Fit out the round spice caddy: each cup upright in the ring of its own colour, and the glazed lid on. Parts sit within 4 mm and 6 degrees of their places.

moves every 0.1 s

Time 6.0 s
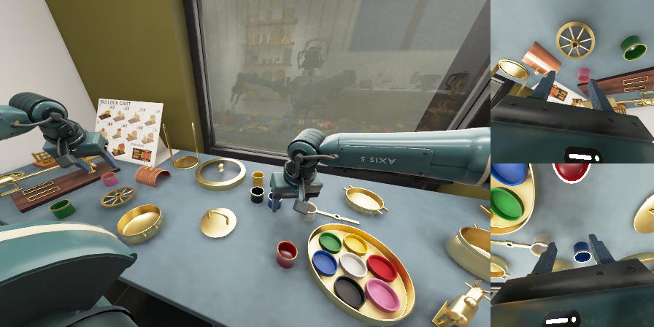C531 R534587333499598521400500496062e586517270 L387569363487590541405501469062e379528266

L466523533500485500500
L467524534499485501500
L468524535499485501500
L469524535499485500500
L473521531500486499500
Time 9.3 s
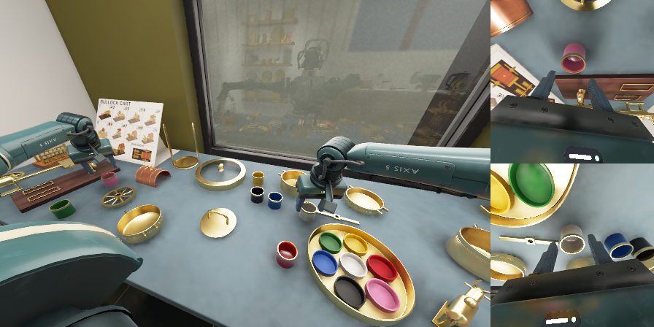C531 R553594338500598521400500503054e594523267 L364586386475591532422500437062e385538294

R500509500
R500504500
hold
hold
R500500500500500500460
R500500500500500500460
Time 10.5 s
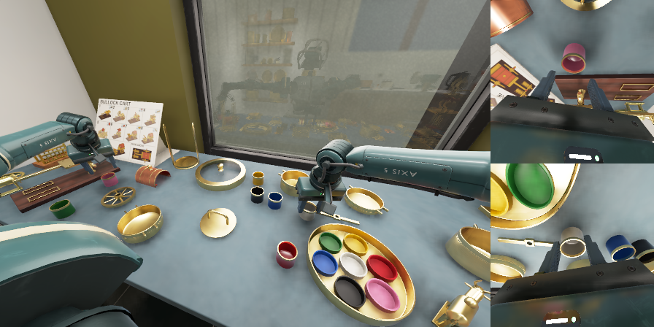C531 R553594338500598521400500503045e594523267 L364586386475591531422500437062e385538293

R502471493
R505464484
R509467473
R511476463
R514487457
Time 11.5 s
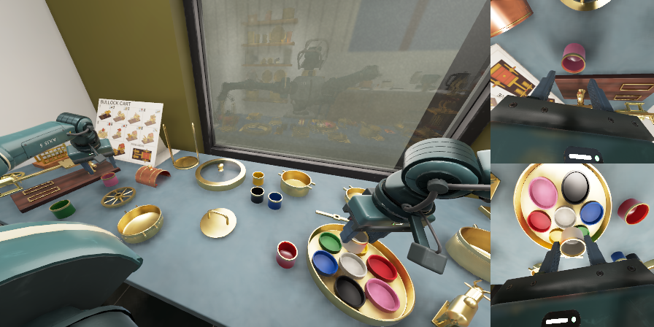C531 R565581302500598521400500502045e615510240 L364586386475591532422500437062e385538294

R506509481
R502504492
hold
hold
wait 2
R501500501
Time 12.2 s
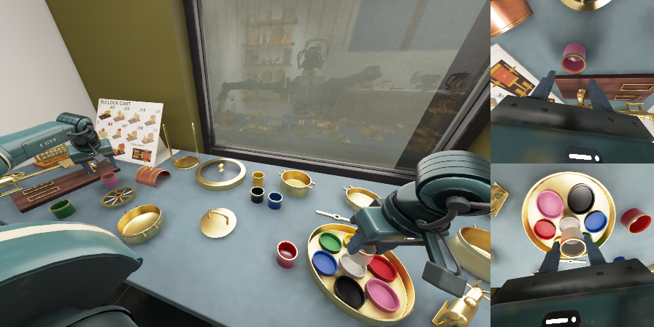C531 R566583299500598521400500502045e617511237 L364586386475591532422500437062e385538294

hold
hold
hold
R502510500 L502503498
R504519500 L504506497
R503521500 L504510497
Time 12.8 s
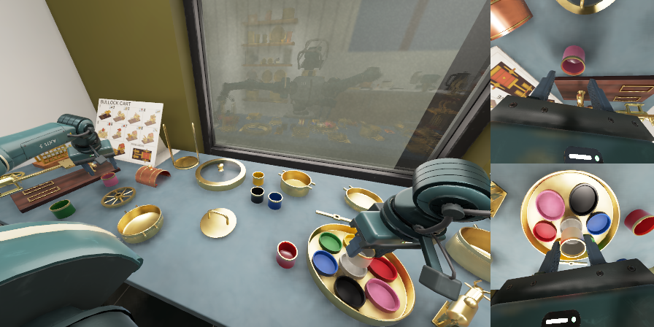C531 R567587299500598521400500503045e618513237 L365587385475591531422500437062e385537293

R501518500 L504513498
R499515500 L502515498
R499512500 L500515499500500500490
R500509500 L499513499
R500507500 L500510500
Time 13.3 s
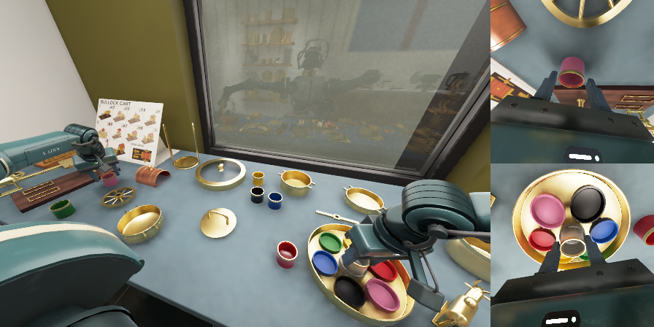C531 R567594299500598521400500503045e618516239 L366594384474591532423500437052e385537292

L501506500
R500501500
hold
hold
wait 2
R500501500500500500510 L500500500500500500460
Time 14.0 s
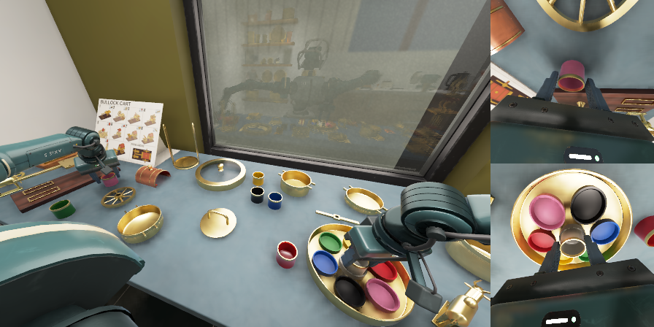C531 R567595299500598521400500503045e618517240 L366596384474591532423500437052e385537292

R500501500500500500507 L500500500500500500460
L500500500500500500460
L500500500500500500490
R500494500e498492498 L501492500500501500490
R500482500e498488495 L502478499500502500490
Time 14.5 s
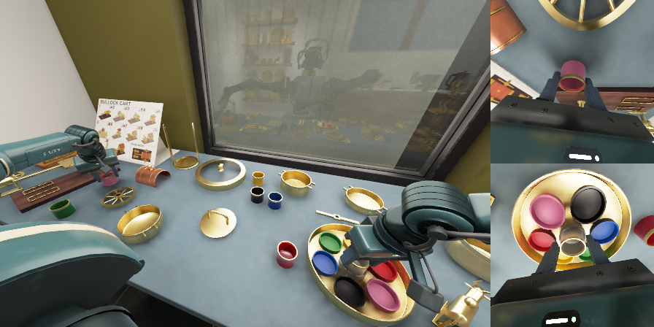C531 R567593299500598521400500502052e618516239 L366594384475591532422500438045e385537292

R507472501501502499500 L510466495500503500500
R521468504502506499500 L521460490500505500500e495495487
R534471508503509500500 L532461485500506500500e494495483
R544479511505511500500 L539466481500507500500e494495482
R550486512506512499500 L544474479500508500500
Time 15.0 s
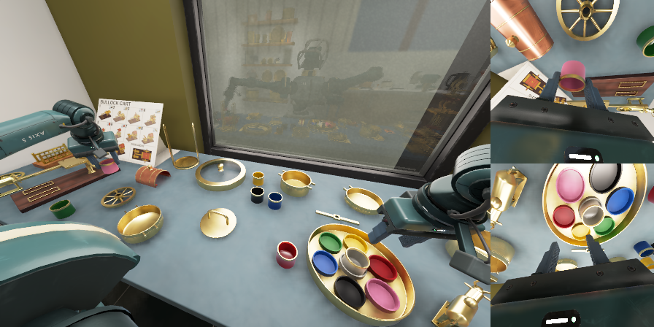C531 R583580303504596526401500517052e621512229 L381574377478591535416500446045e382534285

R553490512506513499500 L547480478500508499500
R554489513506513498500 L550484477500508499500
R553489513506513497500 L551486477499508499500
R552488514505512497500e503501490 L551488477499509500500
R551487514505511498500e501499494 L550490477499510500500
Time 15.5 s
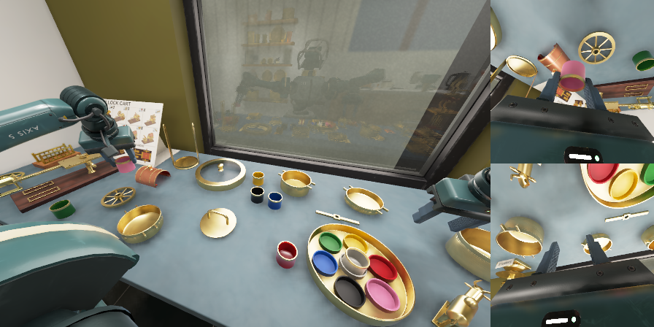C531 R611574309515593534408501539052e625515220 L407566365483591538408500460045e381531279

R546489513504510498500 L550491477499510500500
R538495510503508498500 L551491477499510500500
R525499507 L552493477500510500500
R511500503501502500500 L552494476500510499500e505510519
L552495475499511499500
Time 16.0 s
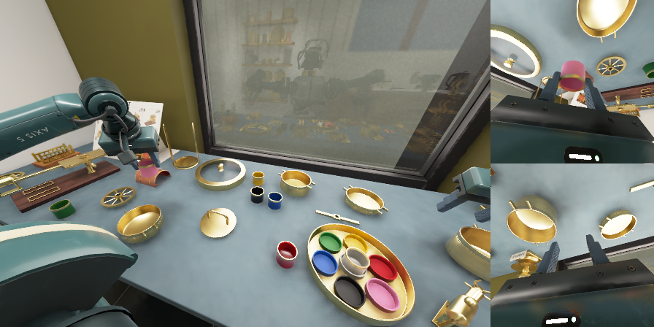C531 R626571313519592535412500548052e626515220 L434561352490591540403500478045e382533285

L551495476499512499500
L551495477500512499500
L551495477500511499500
L552496476499511499500
Re500499500 L552498476499511500500e539514552
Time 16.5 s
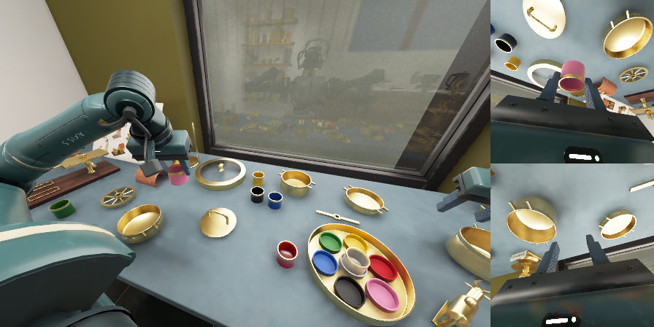C531 R625571313519591535412500548052e626516220 L462559339500591541400501499045e393542306

L551498476500511500500e540501546
Re500499500 L551497476500511500500e542488539
L551498476499511500500e544482534
L551499477499511500500e544476528
L551499476499511499500e544471522
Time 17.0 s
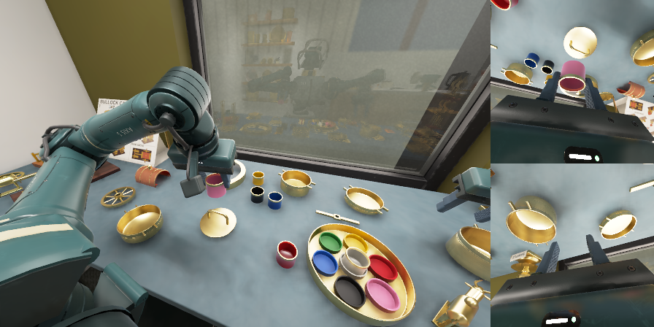C531 R625571313519592535412500548052e626515220 L489558326507591540402499519045e417536326

R500499500 L551498475500511499500e545467517
L551499475500511499500e546464511
L551500475499511499500e546465506
L551501475499511499500e550472504
L551501476500511499500e554482503
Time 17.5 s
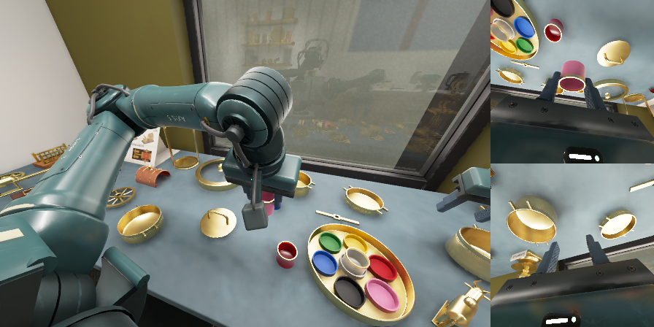C531 R625571313519591535412500548052e626515220 L516558312515591538407499538045e443519332

L551502476500511499500e555490501
L551504476499511499500e553495498
L552505476499510499500
L551505476499510500500
L551507475500510499500
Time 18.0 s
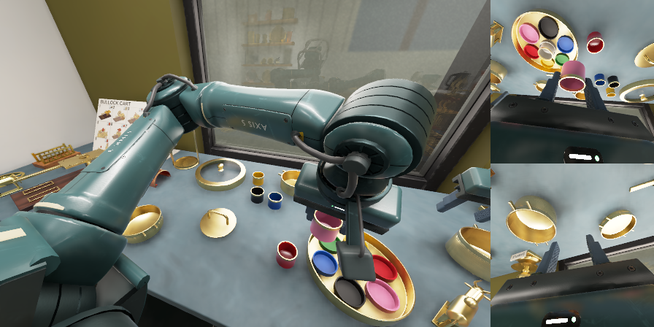C531 R625572313519591535412500548052e626515220 L543560299521592534416499554045e472515330

L550510475500509499500
L550513476500509499500
L548517477499508500500
L545524479499508500500
L540532481499507499500
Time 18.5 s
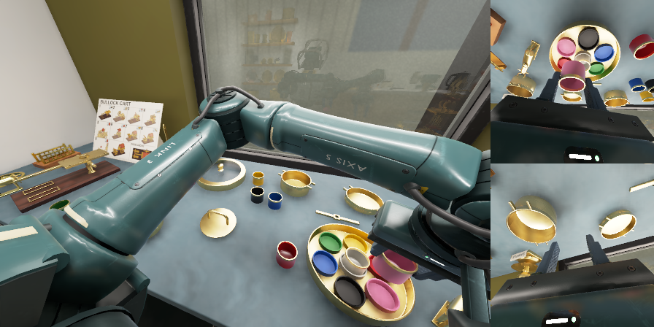C531 R625571313519591535412500548052e626515220 L568570286525592531425499566045e496519320

L531536486500506498500
L518535492500505499500
L508526496499504499500
L503512499
hold
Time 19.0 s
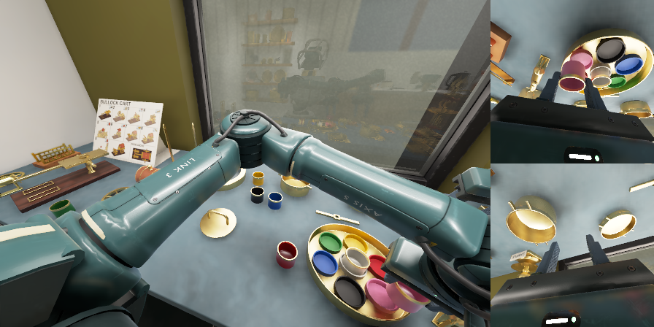C531 R625571313519591535412500548052e626515220 L575583283529591529429500571045e504527317

hold
hold
L497503505
L496507510
L496511510
L497513507
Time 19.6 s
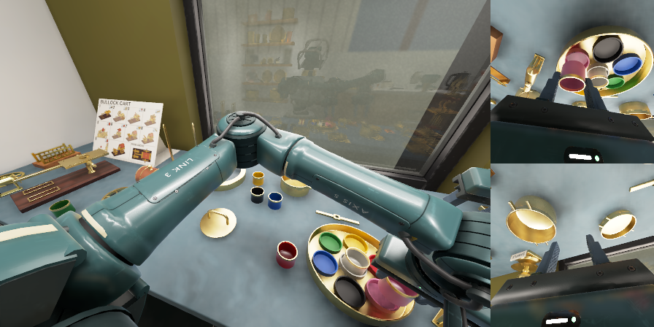C531 R625571313519591535412500548052e626515220 L574586286529591529429500571045e502528319

L498516504
L499516502
L499513500
L499511499
L500509499
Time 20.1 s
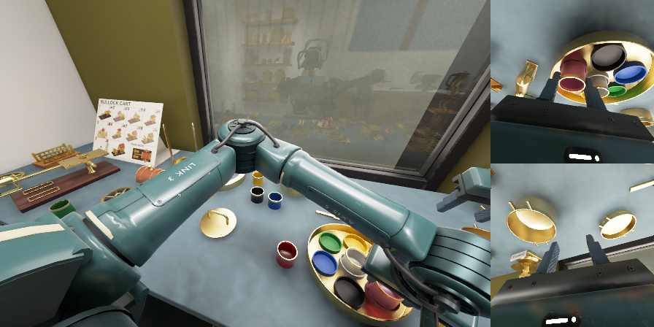C531 R625572313519591535412500548052e626515220 L574593287529591529429500571045e502532320

L499508499
L499504499
hold
hold
L500500500500500500500
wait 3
L500500500500500500510
L500500500500500500507
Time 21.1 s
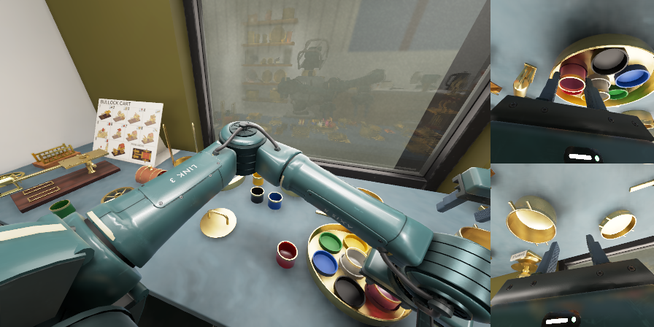C531 R625571313519591535412500548052e626515220 L574595287529591529429500571045e502532320

hold
hold
L500496500
L499484500500500501500
L495475504499498502500
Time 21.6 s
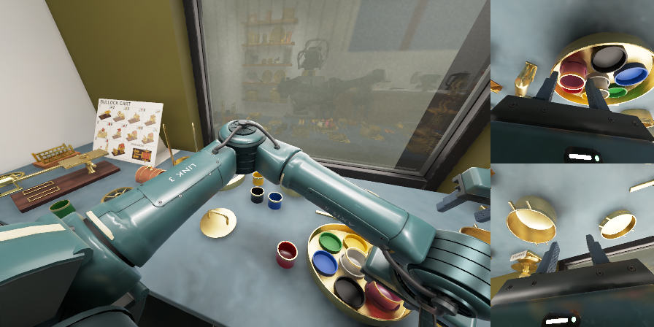C531 R625572313519591535412500548052e626515220 L574592287529591529429500571052e502531320

L488473515498494502500
L480478527497490503510
L472488535496486503500
L468496539496484504500
L469500539495483504500
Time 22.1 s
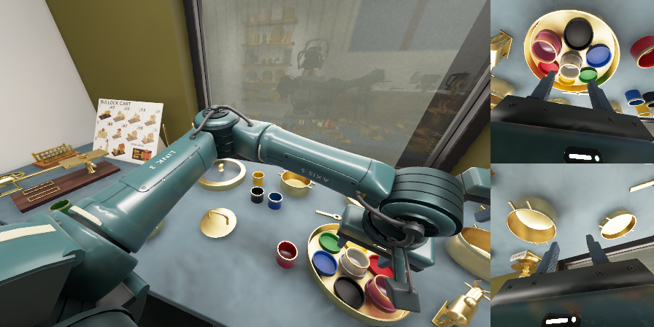C531 R625571313519591535412500548052e626515220 L564583299520594528418500558062e489527327

L471501537495483503500
L472502534495483503500
L472503533495484503500
L473502533494484502500
L474502533494483502500
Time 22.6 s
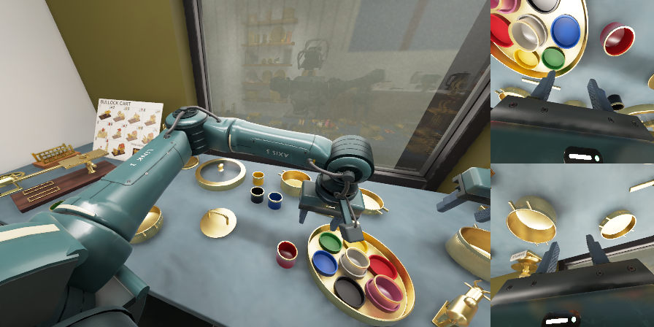C531 R625571313519591535412500548052e626515220 L548583319507597523405499530062e473529334

L474501532494483502500
L474501531494484502500
L474501533494484501500
L473502534494483500500
L472502535494483500500
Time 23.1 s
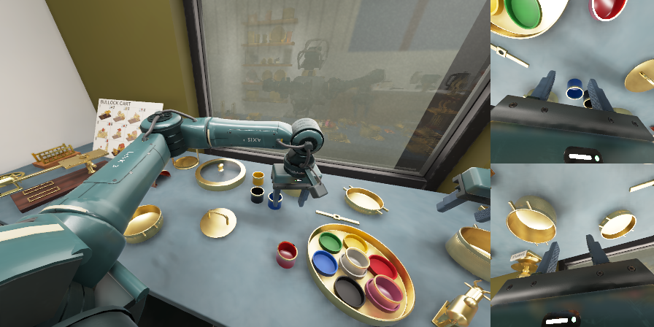C531 R625571313519591535412500548052e626515220 L533584338499599511400499497062e458532336

L471502536494484500500
L470502539495484499500
L470504538495485499500
L475506532496489499500
L482506522498493500500
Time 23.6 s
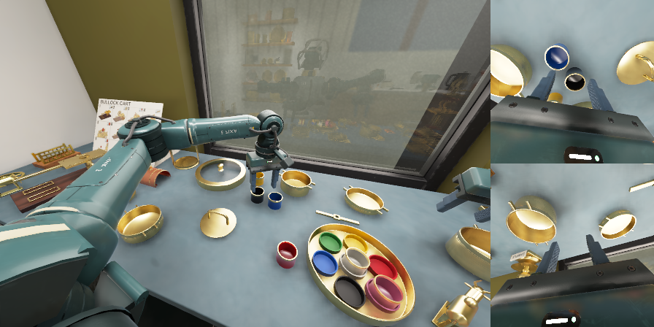C531 R625571313519591535412500548052e626515220 L518586357499600500405499470062e446536336

L491503511
L498501503
hold
hold
L498507500
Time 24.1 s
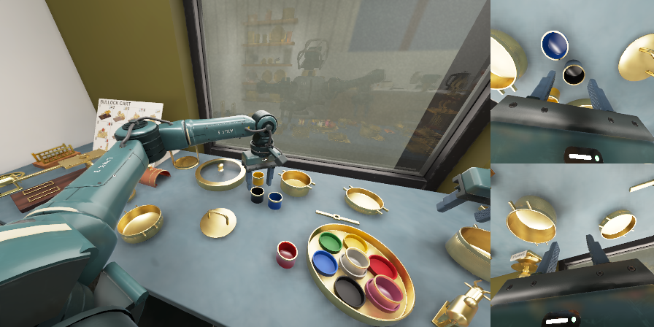C531 R625571313519591535412500548052e626515220 L515587360499600500406499467062e445536336

L496515499
L497518499
L499517499500500500490
L500513500
L500509500
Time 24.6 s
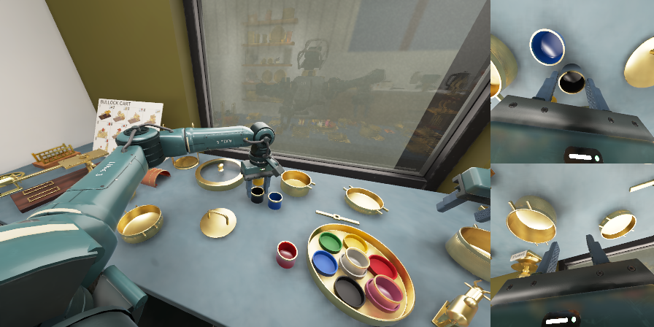C531 R625571313519591535412500548052e626515220 L514595360498600500406498467052e444540336

hold
hold
L500500500500500500460
L500500500500500500460
L500500500500500500460
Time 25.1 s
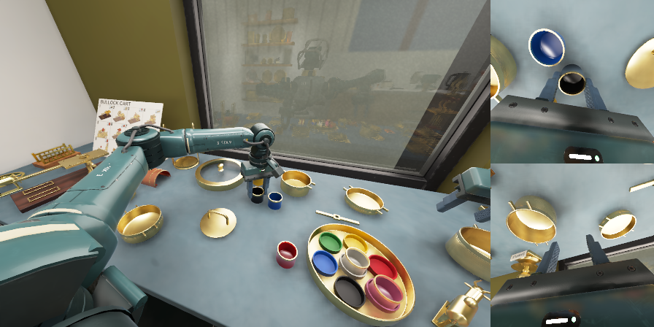C531 R625571313519591535412500548052e626515220 L514596360498600500406498467045e444540336

L500500500500500500490
L500498500500500500490
L500487500500501500490e501492500
L502473499e501484499
L505462494500503500500
L509457486499505500500
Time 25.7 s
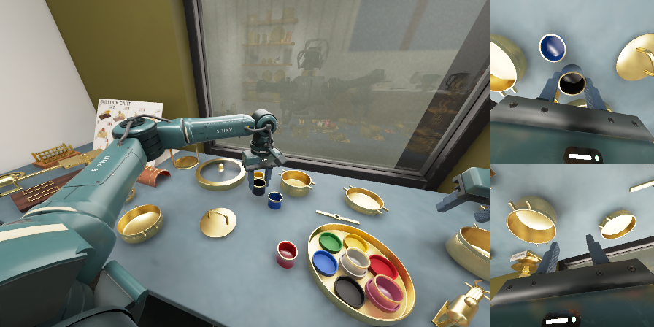C531 R625571313519592535412500548052e626515220 L516584358498600500404498471045e444535336

L514459476499506500500
L519468468500506500500
L523480462500506499500
L526489458500506499500
L527496456500507499500
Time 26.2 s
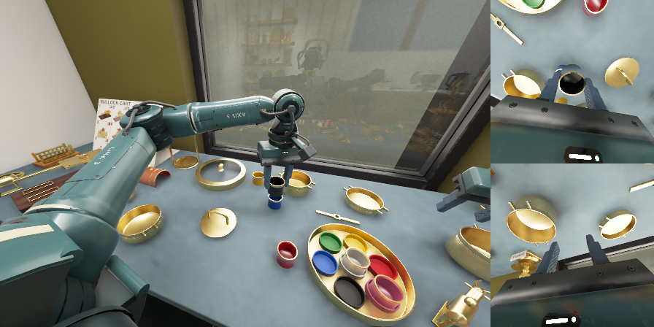C531 R625571313519591535412500548052e626515220 L527571339499600500402499482045e452528335

L527500456500507500500
L526503457499508500500
L526505457499508500500
L526507456499508500500e531496496
L526508456500507499500
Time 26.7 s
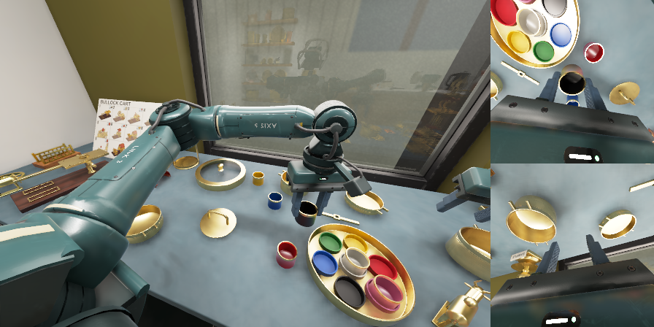C531 R625571313519591535412500548052e626515220 L540573318499600499400499495045e467527334

L526509457500506499500
L525510457500506499500
L525511457500506499500
L525513459500506499500
L521515468499504500500
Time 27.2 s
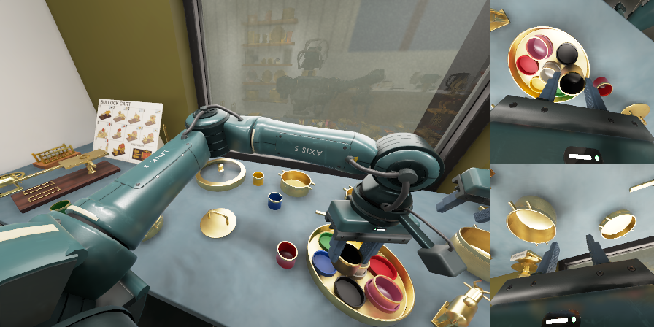C531 R625572313519591535412500548052e626516220 L554580293500600500400500507045e486528329

L515514478499503500500
L507508488
hold
L500500500
hold
L500501500
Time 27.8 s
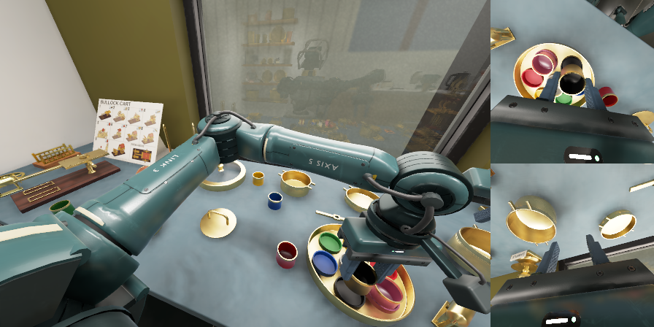C531 R625572313519591535412500548052e626516220 L557583288500600499400500509045e492530326

L500509500
L501517500
L501520500
L500519500
L500516500
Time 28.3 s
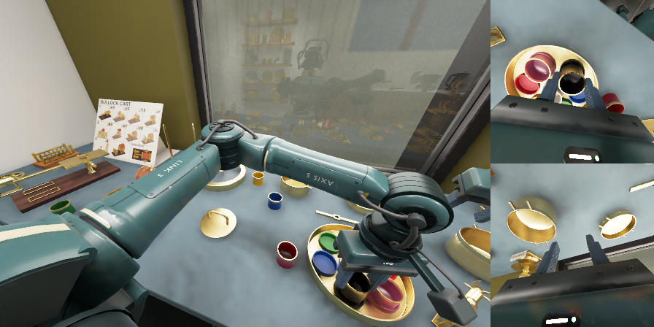C531 R625572313519591535412500548052e626516220 L557592288500600499400500509045e492534327

L500512500
L500509500
L500506499
L500503500
L500501500
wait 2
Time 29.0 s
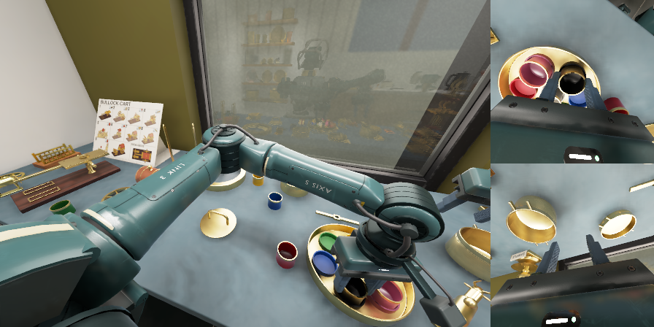C531 R625572313519591535412500548052e626516220 L557595288500600500400500509045e493536327

L500501500500500500510
L500501500500500500507
L500501500
hold
L500493500
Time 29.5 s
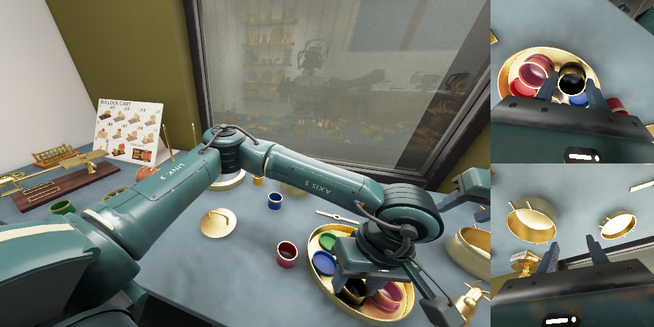C531 R625572313519591535412500548052e626516220 L557596288500600500400500509052e493536327

L499481500
R493501502500499500510 L494468502500498500500
R481502507500497499500 L485459505500496500500
R468503512499495499500 L473459508500495500510
R457505516499493500500 L461466511500494500500e462479511
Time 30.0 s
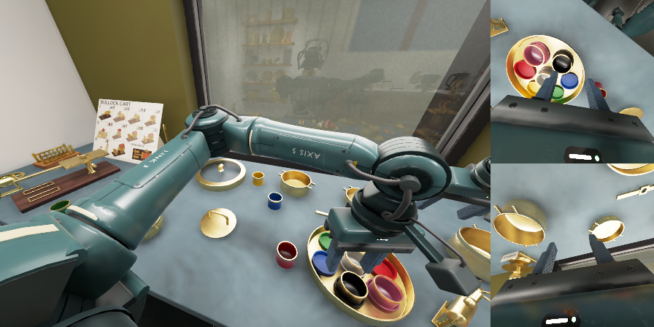C531 R616573317518592536410501543062e624515224 L549577291501600500400501503058e486528329

R451507518500492500500 L453475513500494500500
R450507519501490500500 L449482514500494500500
R450506519500489501500e485496528 L448487515500494501500
R450506519500489501500e483497529 L448490515500494501500
R450506520500489500500e481498529 L447493515500493501500
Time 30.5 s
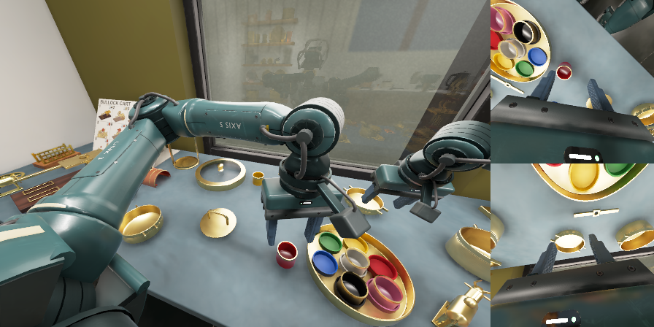C531 R589576327511592539403501525062e617513239 L522569299501600500400501492062e459523334

R450506519500488500500e480500529 L446495514500492501500
R450506518500487500500 L446497515499492501500
R450506518500487501500 L447498515499492500500
R451507519500488501500 L447499516500491501500
R450507519501489501500 L447500515500491501500e439511475
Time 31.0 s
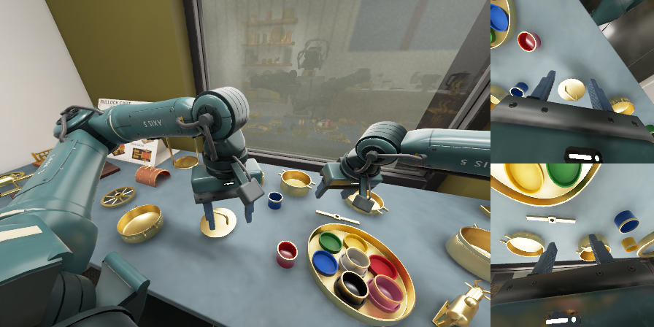C531 R562579338501592540400500503062e605514255 L493567307501600500403501476062e425528329

R450507518501489500500 L447500515500491501500
R450507517500489500500 L447501514500491501500
R451509518500490500500 L447502514500491501500
R452510518500491500500 L447502515500491500500
R456511516500492500500e466510520 L446501516500491500500
